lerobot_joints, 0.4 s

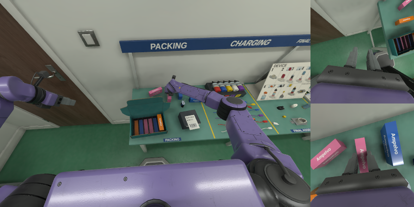R joints 68 26 87 66 34 63 42, 673 -160 56, 47 -4 -88, -8 -100 0, 29. L joints 143 105 50 120 58 97 -35, 447 417 303, 39 -18 -91, -42 -91 0, 30. Torso joints 840. Base. Camera 120 -4 743, 54 -3 -84, -6 -100 0
{"right_j1.pos": 68.5, "right_j2.pos": 25.7, "right_j3.pos": 87.4, "right_j4.pos": 65.7, "right_j5.pos": 34.4, "right_j6.pos": 63.5, "right_j7.pos": 41.7, "right_grip.pos": 31, "left_j1.pos": 142.9, "left_j2.pos": 105.2, "left_j3.pos": 49.9, "left_j4.pos": 120.4, "left_j5.pos": 57.9, "left_j6.pos": 97.5, "left_j7.pos": -35.3, "left_grip.pos": 32, "t1.pos": 840.1, "forward.pos": 0.0, "left.pos": 0.0, "turn_left.pos": 0.0}

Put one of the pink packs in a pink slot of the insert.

{"right_j1.pos": 71.9, "right_j2.pos": 26.8, "right_j3.pos": 87.4, "right_j4.pos": 68.7, "right_j5.pos": 35.4, "right_j6.pos": 67.3, "right_j7.pos": 40.3, "right_grip.pos": 27, "left_j1.pos": 142.9, "left_j2.pos": 105.3, "left_j3.pos": 50.0, "left_j4.pos": 120.5, "left_j5.pos": 57.8, "left_j6.pos": 97.6, "left_j7.pos": -35.4, "left_grip.pos": 32, "t1.pos": 840.2, "forward.pos": -0.1, "left.pos": 0.0, "turn_left.pos": 0.0}
